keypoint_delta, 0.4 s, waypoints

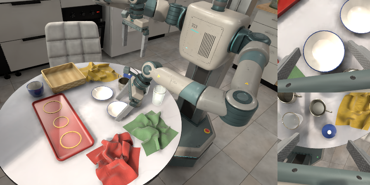R 22 471 903, 0 100 0, -69 0 72, 128. L -27 649 642, -50 87 -3, -7 0 100, 128. Camera 1409, 7 64 76, 99 -11 0

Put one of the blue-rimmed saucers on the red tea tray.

R500500500500500500500500500 L501505501499500499499500499
